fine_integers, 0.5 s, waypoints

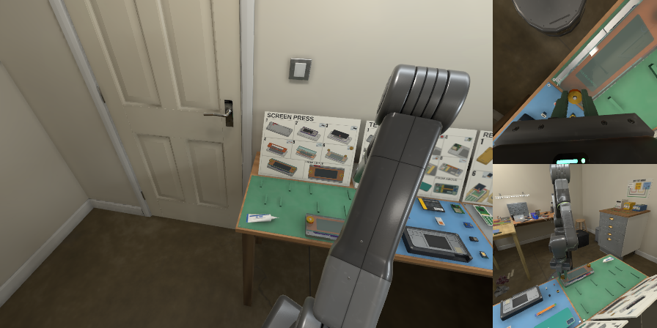R 542 -3 45, -1 0 -100, 26 96 0, 25. Base. Camera -100 51 726, 63 46 -63, 59 -81 0
54169,-315,4476,-4150,-31068,-45,2492,0,0,0

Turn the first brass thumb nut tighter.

54345,-267,4495,-19052,-24978,66,9,-12,-13,-1
